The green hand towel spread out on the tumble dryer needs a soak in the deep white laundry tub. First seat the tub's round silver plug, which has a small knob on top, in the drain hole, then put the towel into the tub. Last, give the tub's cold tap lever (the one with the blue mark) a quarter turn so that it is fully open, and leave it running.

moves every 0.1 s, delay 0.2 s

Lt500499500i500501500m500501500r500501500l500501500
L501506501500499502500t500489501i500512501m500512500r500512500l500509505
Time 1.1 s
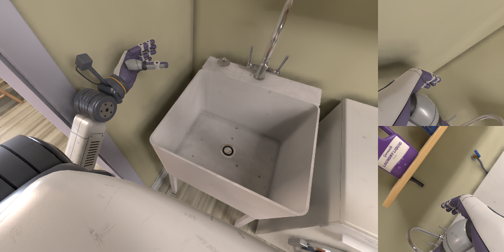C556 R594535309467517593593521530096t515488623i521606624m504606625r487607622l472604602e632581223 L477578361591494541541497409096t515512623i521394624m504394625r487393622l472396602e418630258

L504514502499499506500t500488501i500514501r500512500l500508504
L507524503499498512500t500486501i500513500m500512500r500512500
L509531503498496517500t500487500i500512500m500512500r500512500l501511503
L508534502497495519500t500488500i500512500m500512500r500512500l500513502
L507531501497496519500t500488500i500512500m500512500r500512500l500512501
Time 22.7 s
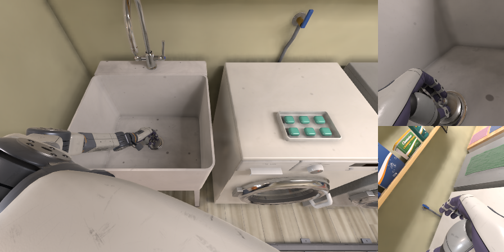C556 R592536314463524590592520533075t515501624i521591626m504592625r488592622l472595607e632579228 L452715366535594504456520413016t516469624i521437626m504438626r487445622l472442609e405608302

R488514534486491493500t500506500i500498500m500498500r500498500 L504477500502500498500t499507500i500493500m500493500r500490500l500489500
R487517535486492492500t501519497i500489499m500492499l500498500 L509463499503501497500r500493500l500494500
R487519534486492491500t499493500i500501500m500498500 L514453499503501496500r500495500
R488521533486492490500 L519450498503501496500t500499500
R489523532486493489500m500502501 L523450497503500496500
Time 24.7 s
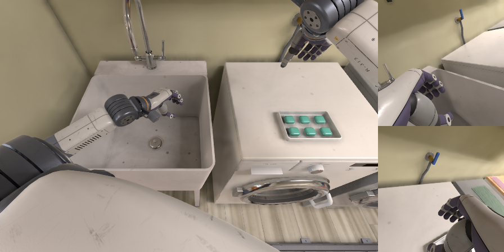C556 R578583364496599515575494566057t515511624i521583625m504584626r488584622l472586609e607561274 L489628353546587518460538417040t515481624i521425626m504425625r487425622l472423609e390607277

R504510504496497492500 L502481492
R503507503497497494500e497494503 L501490496500500500500
R502505502498498495500e499492501
R502502501e499492502 L500500500
R501501500
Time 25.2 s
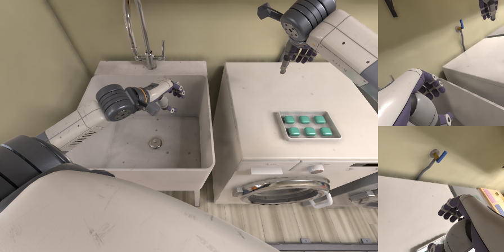C556 R581590367512599505569488571057t515511624i521583625m504584626r488584622l472586609e603559277 L490615349546587519461538416040t515481624i521425626m504425625r487425622l472423609e389606279

hold
hold
hold
B502497500
B505491499
L501500500 B508484499
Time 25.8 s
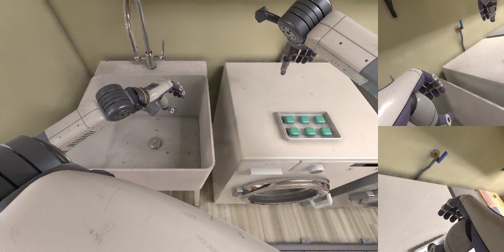C556 R581590367514599505568487572057t515511624i521583625m504584626r488584622l472586609e603557278 L490615349546587518461538416040t515481624i521425626m504425625r487425622l472423609e389606279

B512477499
B515470499
B518464498
B521459498
B524454497
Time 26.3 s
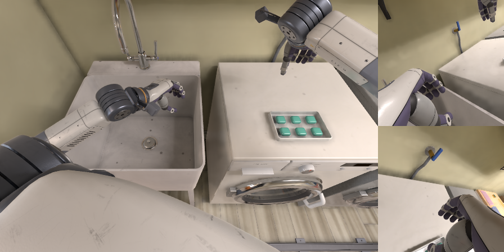C556 R581590367514599505568487572057t515511624i521583625m504584626r488584622l472586609e603557277 L490615348546587518461538416040t515481624i521425626m504425625r487425622l472423609e390606279

B526450497
B528446497
B530442497
B532439497
B533437496
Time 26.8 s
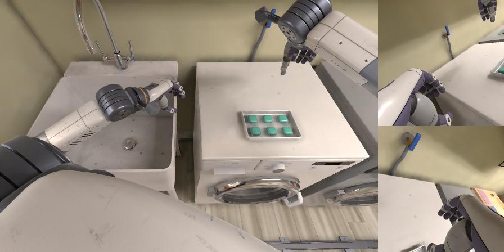C556 R581590367514599505569487572057t515511624i521583625m504584626r488584622l472586609e603557277 L490615348546587518461538416040t515481624i521425626m504425625r487425622l472423609e390606279

B534436496
B535435496
B535434497
B535435497
B535436497
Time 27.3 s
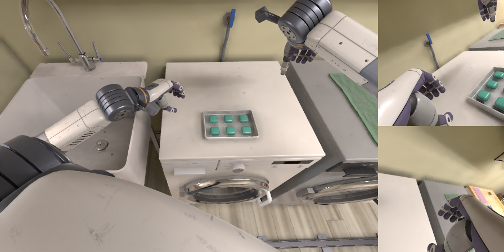C556 R581590367514599505569487572057t515511624i521583625m504584626r488584622l472586609e603557278 L490615348546587518461538416040t515481624i521425626m504425625r487425622l472423609e389606279

B534439496
B533441496
B530445497
B528449498
B526453498
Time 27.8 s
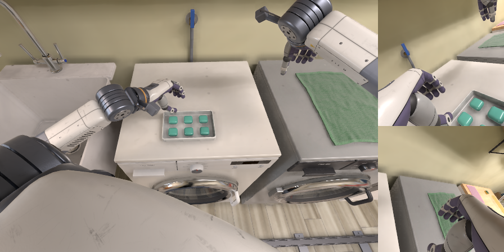C556 R581590367514599505569487572057t515511624i521583625m504584626r488584622l472586609e603557277 L490615348546587518461538416040t515481624i521425626m504425625r487425622l472423609e389606279

B524458497
B521464497
B517469498
B514475499
B511481499
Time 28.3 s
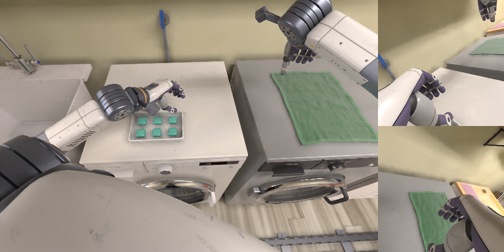C556 R581591367514599505569487572057t515511624i521583625m504584626r488584622l472586609e602557277 L490615348546587518461538416040t515481624i521425626m504425625r487425622l472423609e389606279

B507488499
B503494500
hold
hold
hold
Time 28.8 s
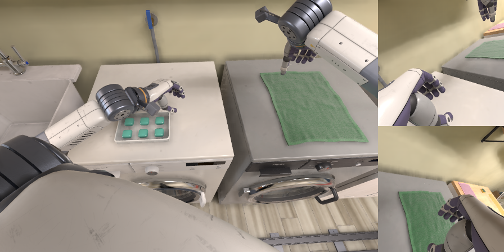C556 R581591367514599505569487572057t515511624i521583625m504584626r488584622l472586609e602557277 L490615348546587518461538416040t515481624i521425626m504425625r487425622l472423609e389606279

hold
hold
hold
hold
hold
